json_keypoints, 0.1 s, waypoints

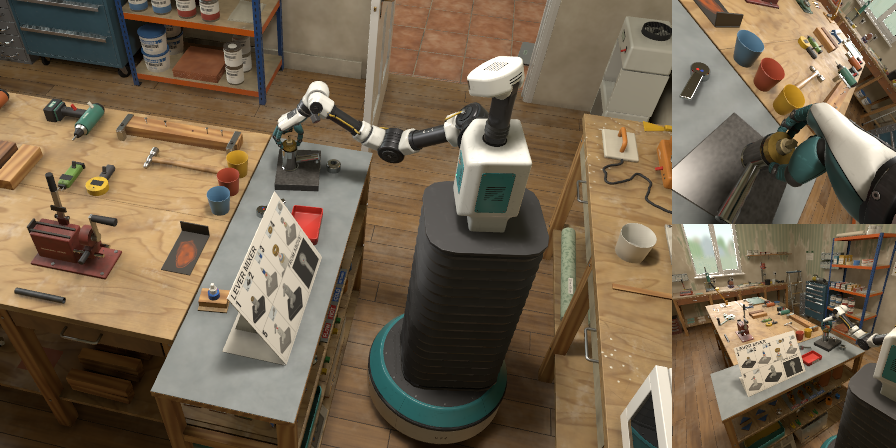R 615 -378 137, -1 -1 -100, 99 15 -1, 43, tips 15 18 124, 24 76 125, 6 76 125, -9 40 58, -21 41 52. Base. Camera 431 1444 1607, 0 -70 -72, -100 -3 2
{"arm": {"points": [615.4, -377.2, 257.0, 583.5, -382.9, 137.2, 645.7, -373.2, 136.8], "thumb": [14.6, 17.9, 124.3], "index": [23.9, 76.0, 125.5], "middle": [6.1, 75.7, 125.3], "ring": [-9.5, 40.2, 57.6], "little": [-21.4, 40.5, 52.3]}, "base": [0.0, 0.0, 0.000]}

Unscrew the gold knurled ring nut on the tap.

{"arm": {"points": [614.4, -377.8, 256.4, 598.8, -395.9, 136.5, 629.4, -359.4, 136.4], "thumb": [15.5, 32.5, 121.5], "index": [23.2, 68.8, 124.4], "middle": [6.2, 69.4, 123.9], "ring": [-9.7, 42.9, 55.9], "little": [-21.2, 40.8, 51.7]}, "base": [-0.2, -0.1, 0.000]}
